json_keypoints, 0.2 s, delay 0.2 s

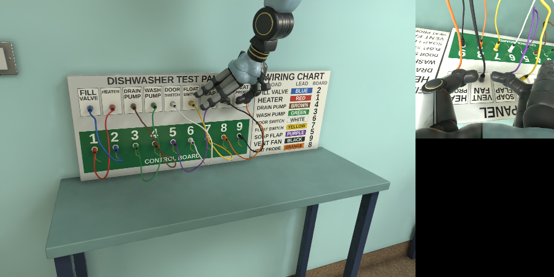R 763 -49 244, 51 -3 -86, 21 97 9, 23, tips 0 -25 158, 30 121 161, 0 22 160, -30 116 164. Camera 118 626 450, 70 -62 -34, -66 -75 3
{"arm": {"points": [702.2, -45.3, 346.9, 758.6, -70.1, 241.7, 767.5, -27.8, 245.5], "thumb": [0.0, -24.8, 157.8], "index": [30.3, 120.6, 160.7], "middle": [0.0, 21.9, 160.1], "ring": [-30.3, 115.9, 164.4]}}

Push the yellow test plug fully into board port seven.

{"arm": {"points": [663.8, -32.1, 396.9, 722.1, -57.7, 293.1, 731.2, -16.8, 296.6], "thumb": [0.0, -23.7, 157.7], "index": [30.3, 123.2, 158.0], "middle": [0.0, 22.1, 160.3], "ring": [-30.3, 123.0, 158.8]}}
